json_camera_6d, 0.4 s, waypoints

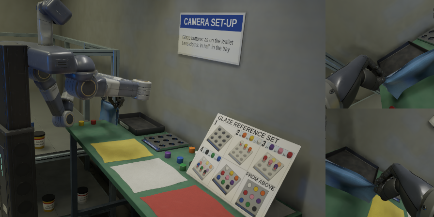R -247 -16 1721, 13 89 44, 85 -33 41, 0, tips 16 30 123, 23 45 124, 6 45 124, -10 43 56, -22 42 51. L -352 -68 1886, 20 92 32, -83 34 -45, 0, tips 17 -35 123, 23 -45 124, 5 -38 120, -10 -43 56, -22 -42 51. Base. Camera 627, 6 -96 -26
{"right": {"position": [-0.247, -0.016, 1.721], "rotation": [-0.514, -0.325, 0.794, 0.849, -0.328, 0.414], "gripper": 0.000, "thumb": [0.016, 0.030, 0.123], "index": [0.023, 0.045, 0.124], "middle": [0.006, 0.045, 0.124], "ring": [-0.010, 0.043, 0.056], "little": [-0.022, 0.042, 0.051]}, "left": {"position": [-0.352, -0.068, 1.886], "rotation": [0.521, 0.176, -0.835, -0.829, 0.338, -0.446], "gripper": 0.000, "thumb": [0.017, -0.035, 0.123], "index": [0.023, -0.045, 0.124], "middle": [0.005, -0.038, 0.120], "ring": [-0.010, -0.043, 0.056], "little": [-0.022, -0.042, 0.051]}, "base": [0.000, 0.000, 0.000]}

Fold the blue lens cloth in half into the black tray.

{"right": {"position": [-0.212, -0.024, 1.747], "rotation": [-0.513, -0.327, 0.794, 0.849, -0.330, 0.413], "gripper": 0.000, "thumb": [0.021, 0.072, 0.102], "index": [0.015, 0.026, 0.113], "middle": [0.003, 0.027, 0.111], "ring": [-0.010, 0.043, 0.056], "little": [-0.021, 0.041, 0.052]}, "left": {"position": [-0.319, -0.081, 1.910], "rotation": [0.521, 0.176, -0.835, -0.829, 0.338, -0.446], "gripper": 0.000, "thumb": [0.021, -0.074, 0.100], "index": [0.015, -0.026, 0.113], "middle": [0.003, -0.028, 0.112], "ring": [-0.010, -0.043, 0.056], "little": [-0.021, -0.041, 0.052]}, "base": [0.000, 0.000, 0.001]}
